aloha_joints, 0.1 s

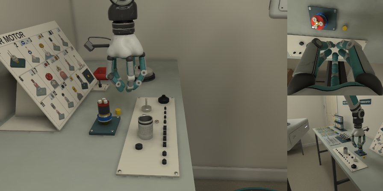R joints -35 48 99 0 33 153, 507 311 962, 0 0 -100, -47 -88 0, 21, tips 0 -21 146, 18 -5 146, 10 14 146, -10 14 146, -17 -5 146. Torso joints 861. Camera 161 889 1212, 42 -82 -39, -90 -44 -3
[-0.605, 0.846, 1.722, 0.006, 0.572, 2.665, 0.14, 0.000, -0.021, 0.146, 0.018, -0.005, 0.146, 0.010, 0.014, 0.146, -0.010, 0.014, 0.146, -0.017, -0.005, 0.146, 0.861]

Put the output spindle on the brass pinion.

[-0.597, 0.836, 1.748, 0.005, 0.558, 2.665, 0.04, 0.000, -0.019, 0.146, 0.018, -0.005, 0.147, 0.010, 0.015, 0.146, -0.010, 0.014, 0.147, -0.017, -0.005, 0.147, 0.861]
